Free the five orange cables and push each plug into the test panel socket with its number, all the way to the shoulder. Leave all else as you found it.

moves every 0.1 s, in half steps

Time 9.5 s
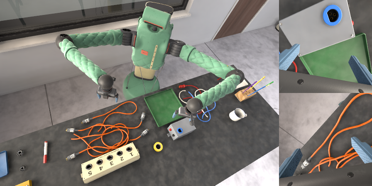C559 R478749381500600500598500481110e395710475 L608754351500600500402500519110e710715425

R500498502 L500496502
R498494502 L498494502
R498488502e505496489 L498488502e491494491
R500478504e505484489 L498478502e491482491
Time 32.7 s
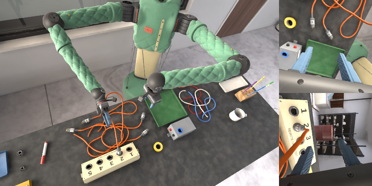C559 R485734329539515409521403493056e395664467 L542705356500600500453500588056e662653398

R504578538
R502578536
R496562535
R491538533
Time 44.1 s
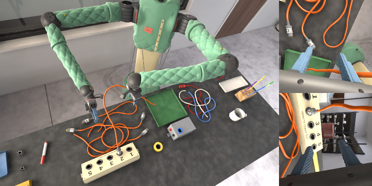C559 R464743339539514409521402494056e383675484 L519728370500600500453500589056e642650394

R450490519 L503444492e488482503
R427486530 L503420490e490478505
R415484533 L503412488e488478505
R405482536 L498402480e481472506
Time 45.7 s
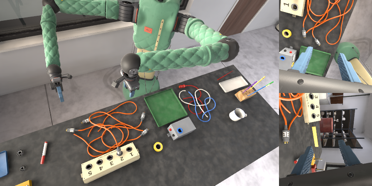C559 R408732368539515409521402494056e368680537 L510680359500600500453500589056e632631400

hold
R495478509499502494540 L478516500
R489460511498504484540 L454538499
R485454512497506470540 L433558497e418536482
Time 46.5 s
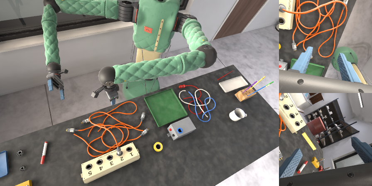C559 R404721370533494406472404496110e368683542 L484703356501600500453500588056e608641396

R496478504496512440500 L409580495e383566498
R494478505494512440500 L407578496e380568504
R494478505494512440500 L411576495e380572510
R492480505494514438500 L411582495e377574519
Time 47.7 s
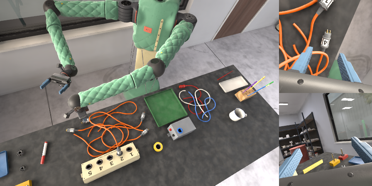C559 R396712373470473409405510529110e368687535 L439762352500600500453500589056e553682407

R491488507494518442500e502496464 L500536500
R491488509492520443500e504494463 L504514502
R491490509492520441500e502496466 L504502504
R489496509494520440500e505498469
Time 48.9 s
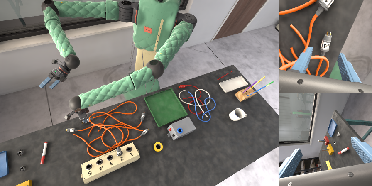C559 R388714378435542436507586550110e369682528 L438766352500600500453500588056e552686407

R495506515506520441500e501486494
R497504512506520441500
R499504512508520441500
R501506512510518441500
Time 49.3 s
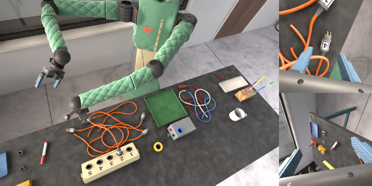C559 R387716381449567446545574550110e369680528 L438766352500600500453500588056e552686407

R501504512510516443500
R501504514512516440500
R503502514514514440500
R503498514514512442500
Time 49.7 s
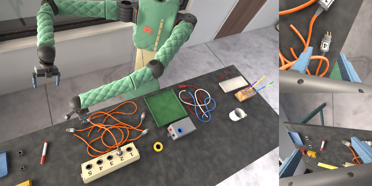C559 R386718383483590459581536547110e369680529 L438766352500600500453500589056e552686407

R500498516514510444500
R494500519513508452500e501502492
R490496519510508463500e501500492
R490494517506504477500
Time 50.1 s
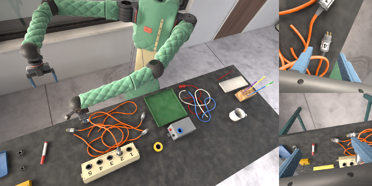C559 R385718386510594467590506543110e369680531 L438766352500600500453500588056e552685407

R490496515503502488500
hold
R500496504
hold
hold
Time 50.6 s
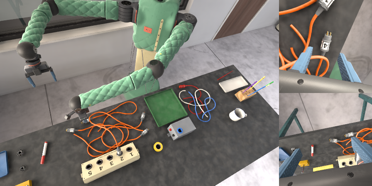C559 R383718388514594468591501542110e369680532 L438766352500600500453500589056e552686407

hold
hold
R500496502
hold
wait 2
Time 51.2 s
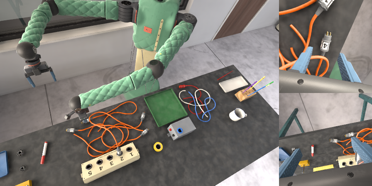C559 R382718388514594468591501542110e369681532 L438766352500600500453500589056e552686407

L504514504500500500484
L504532504
L504544504
L504550502
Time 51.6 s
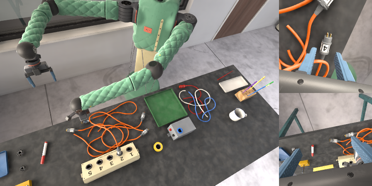C559 R382718388514594468591501542110e369681532 L439772352500600500453500589040e552690408

L504548504e463550528
Re500502482 L507542505e463542528
L506532503498500502500
R504492502500500500500 L506524503
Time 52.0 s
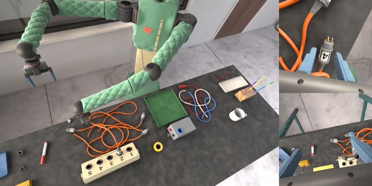C559 R382718388514594468591501542110e369680532 L439781352500600500453500589040e551694408

R504500504 L509520505
L504510504
hold
hold
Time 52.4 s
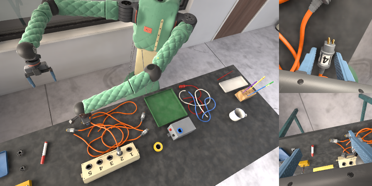C559 R382718388515594468591500542110e369680532 L439786353499600500453500588040e551697409

hold
L504496504500500500460
hold
hold
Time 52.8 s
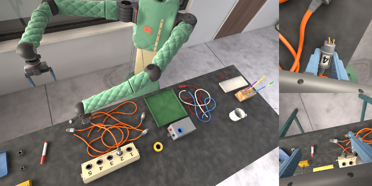C559 R382718388514594468591500542110e369680532 L439786353500600500453500588024e551697409

hold
hold
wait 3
R493502489488492517460 L494484497494494503500
R481510474475484535460 L481470488489490507500
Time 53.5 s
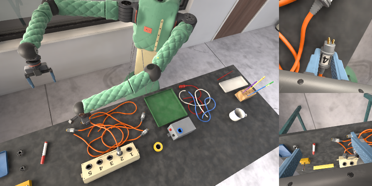C559 R381719386508593463588511546107e369681532 L438784352498600497451502587023e550697409

R472512467469478549460 L470460481481486510500
R472510461464472560461 L463456478475480513500
R478504458465466566500 L459450472471476515500
R486498461467464570500 L456446468468474517500e453484533
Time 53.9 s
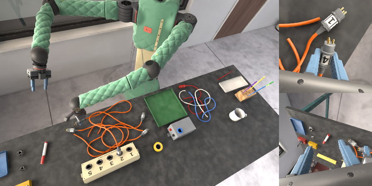C559 R375722377480578440561558554056e368683536 L429775346491597478437512577023e548691410

R496492466471460573500 L460442466466474520500
R509490469476458577500e502508496 L465434470466474520500
R519488474480458577500e501506494 L475428476470476517500e472496519
R530488477486458576500 L488418481471478515500e479494512
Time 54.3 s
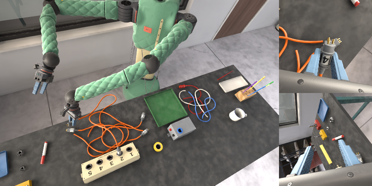C559 R376721370466550420502585553056e368684538 L421761339485587453422519560023e545681412

R536494480490460577500 L505412487475480513500e494488503
R542498482494460579500 L512402495479484510500
R543502485498462579500 L520402500485488510500
R543506487500464580500 L526400503487490507500
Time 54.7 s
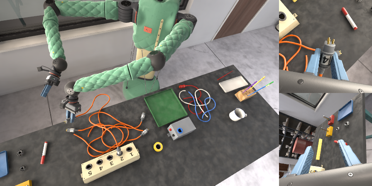C559 R385721366468528409440568542056e368687537 L424741337485578439414520548023e551669409

R543512487501468582500 L529408509492494503500e512458501
R541516488503472584500 L533410511496496500500e512458501
R539516488503476584500 L533420511e512464501
R535518488501480584500 L529434507e510478501
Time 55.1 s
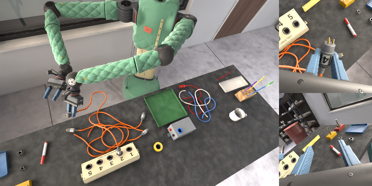C559 R393725363475512404405515527056e368689534 L430723339485576437413520545023e559655407

R533518487499482585500 L521452508e500494502
R531514487497486585500 L515468505e492506503
R529510487495490585500 L507484505e482516504
R529508485491492585500 Le481518506
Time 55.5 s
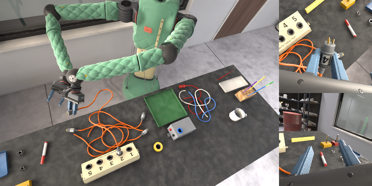C559 R398729360481497402410461518056e369691528 L432718340486576437413521545023e562651407

R533504487485494584500 L504496502
R535498488478496583500e509514451
R541494492474496581500e512512442
R546492495468496582500
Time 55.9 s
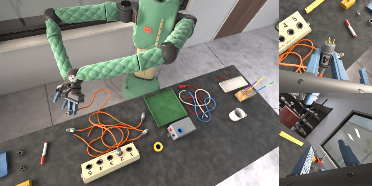C559 R407730357496471404456414527056e370693520 L432718340486576437413521545023e562650407

R555492502464496578500
R561494508460494575500
R565492507459494569500
R563488504462492556500e518510440
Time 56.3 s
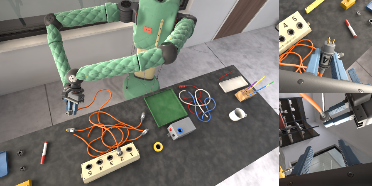C559 R419729358521449417503415553056e373697512 L432718340486576437413521545023e562650407

R556484496470492541500e518506442
R543480489481494526500e517502448
R529480487489498513500
R517480486
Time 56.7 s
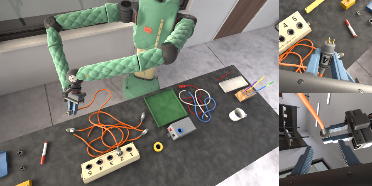C559 R427726355533444424514424563056e375696504 L432718340486576437413521545023e562650407

R507488493498500500500
R502494500
hold
hold
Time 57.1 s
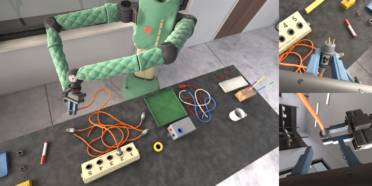C559 R427725354533443425514424564056e375696503 L432718340486576437413521545023e562650407

R515488490502500500490
R526480477
R531474469
R529472467
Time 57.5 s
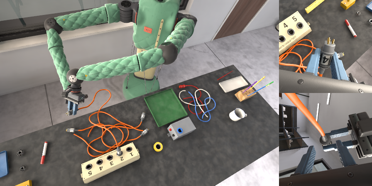C559 R431722350533443424514424563046e377696499 L432718340486576437413521545023e562650407

R523472469
R517474474
R510480483
R505486491
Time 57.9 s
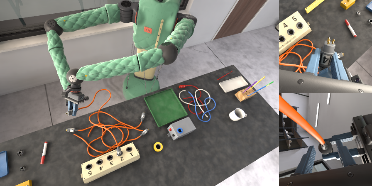C559 R435718343533444424514424563046e378695495 L432718340486576437413521545023e562650407

R504492498
hold
R504496502502500500460
R504496502502500500460
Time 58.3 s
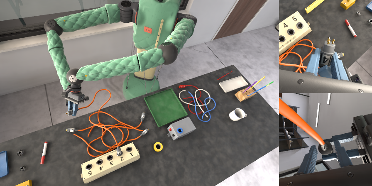C559 R435717343533444424514423563038e379695494 L432718340486576437413521545023e562650407

R502496502500500500461
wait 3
L504496504500500500523
hold
hold
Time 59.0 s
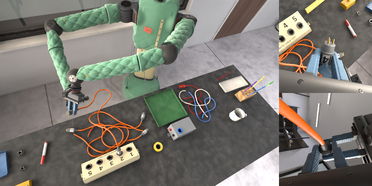C559 R435717343533444424514423563027e378695494 L432718340486576437413521545031e562650407

L502496502
L502496502
hold
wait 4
L505488508
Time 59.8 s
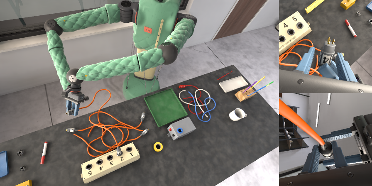C559 R435717343533444424514423563027e378695494 L432718340486576437413521545046e562650407

L506472517
L511454529500502500500
L520440536502504500500e504478504
R509496493506496495500 L534430541506506497533e520468500
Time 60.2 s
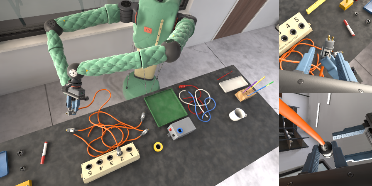C559 R435717343533444424514423563027e378695494 L434710345485576437414521546046e566644407

R520502476515490488500 L549424545509512493500e538468494
R532506456522484480500 L569424545513516491500e559468488
R540510444529480471500 L585424545515520488500e575472484
R544512435537478466500 L599430544517522488540e585474483
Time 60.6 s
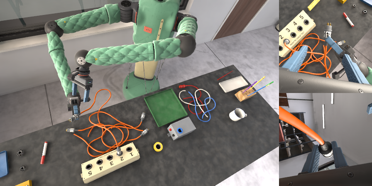C559 R440719334534451420495414551027e381694487 L447694354483582445421522557079e582632405

R543514433540476464500e533492434 L607442545517524488531e591482483
R545514433540478462500e537492432 L615456542517522488500e597492482
R545512433540480462500e539496432 L623474537517520488500e601502481
R545516433540482460500e543498431 L630486533515518488500e607508483
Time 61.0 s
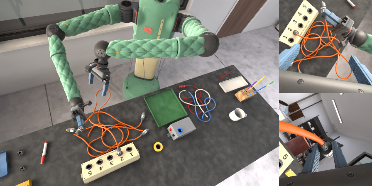C559 R450723319537466414463409520027e388691476 L472685363482589458433521572110e608626402

R545514433540484460500 L636496530513518489500e611516484
R545514433542486457500 L638504530513518491500e614520490
R545512433542488457500 L640506528513516491500e614524496
R544514437542490459500 L640504528513516489500e611528501
